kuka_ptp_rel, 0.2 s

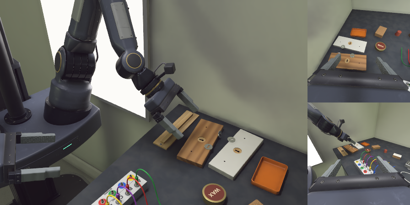R joints 12 11 3 134 84 53 29, 394 -71 192, 41 88 -24, 91 -41 7, 110. L joints -15 11 -15 130 67 -32 112, 476 291 128, 70 30 -65, 33 -94 -9, 110. Torso joints 436. Camera 900 -249 675, -58 57 -58, 70 71 -1

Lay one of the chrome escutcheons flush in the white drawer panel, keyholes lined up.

R: PTP_REL {A1 0.00, A2 0.06, A3 0.00, A4 -0.05, A5 -0.01, A6 -0.01, A7 0.02}
L: PTP_REL {A1 -0.32, A2 1.65, A3 -0.03, A4 -1.47, A5 2.69, A6 -2.35, A7 0.86}
L: GRIP(70.0)
